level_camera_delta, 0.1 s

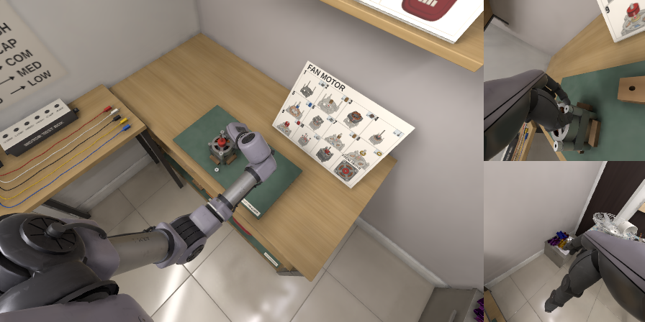R 430 587 -134, 12 94 32, 94 0 -35, 96, tips 15 -12 123, 26 105 124, 5 106 125, -16 106 122, -40 102 103. L -28 730 452, -36 93 10, 7 13 -99, 5, tips 14 -32 123, 22 -60 125, 5 -44 64, -12 -43 56, -27 -39 52. Base. Head 43 63. Camera 833, 0 89 45, 100 0 0

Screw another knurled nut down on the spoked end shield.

R500500500 L500500501500497500502t500501500i500499500m500500500r500500500l500500500 B500500500
